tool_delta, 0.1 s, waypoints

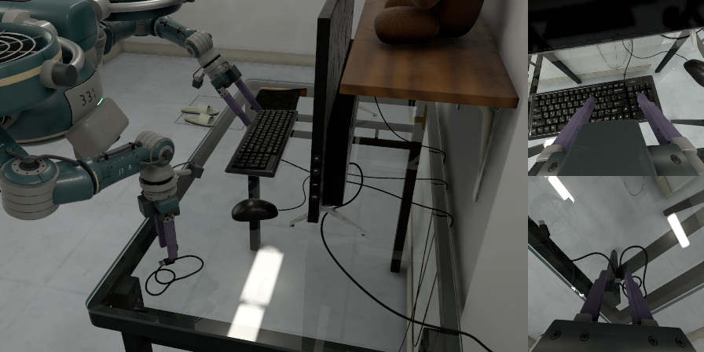R -201 675 799, 0 100 0, 56 0 -83, 32. L -38 592 1253, 59 79 -18, -29 0 -96, 80. Camera 713, 0 53 85, 100 1 0

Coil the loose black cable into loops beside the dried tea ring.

R528444481501499489500 L500500499
